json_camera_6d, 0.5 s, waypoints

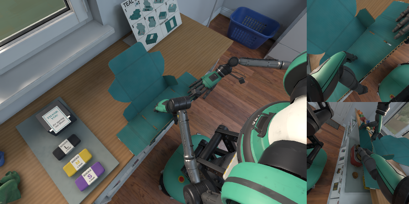R 286 -51 911, -18 53 83, -84 35 -41, 29, tips 56 104 74, 33 142 98, 5 154 101, -18 144 98, -40 123 85. L 77 66 792, 14 65 75, 57 56 -60, 96, tips 14 9 122, 21 -104 125, 4 -106 125, -13 -107 122, -28 -105 102. Base. Camera 1545, 3 -46 -89
{"right": {"position": [0.286, -0.051, 0.911], "rotation": [0.511, 0.770, -0.383, -0.841, 0.355, -0.409], "gripper": 0.029, "thumb": [0.056, 0.104, 0.074], "index": [0.033, 0.142, 0.098], "middle": [0.005, 0.154, 0.101], "ring": [-0.018, 0.144, 0.098], "little": [-0.040, 0.123, 0.085]}, "left": {"position": [0.077, 0.066, 0.792], "rotation": [0.810, -0.509, 0.291, 0.569, 0.565, -0.598], "gripper": 0.096, "thumb": [0.014, 0.009, 0.122], "index": [0.021, -0.104, 0.125], "middle": [0.004, -0.106, 0.125], "ring": [-0.013, -0.107, 0.122], "little": [-0.028, -0.105, 0.102]}, "base": [0.000, 0.000, 0.000]}

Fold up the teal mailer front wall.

{"right": {"position": [0.210, -0.047, 0.907], "rotation": [0.647, 0.686, -0.334, -0.745, 0.473, -0.471], "gripper": 0.029, "thumb": [0.055, 0.104, 0.074], "index": [0.022, 0.144, 0.096], "middle": [0.004, 0.153, 0.102], "ring": [-0.018, 0.145, 0.098], "little": [-0.041, 0.121, 0.087]}, "left": {"position": [0.081, 0.077, 0.801], "rotation": [0.812, -0.510, 0.283, 0.555, 0.529, -0.642], "gripper": 0.086, "thumb": [0.015, 0.012, 0.123], "index": [0.021, -0.106, 0.124], "middle": [0.007, -0.098, 0.128], "ring": [-0.012, -0.108, 0.121], "little": [-0.029, -0.105, 0.101]}, "base": [0.000, 0.000, 0.000]}
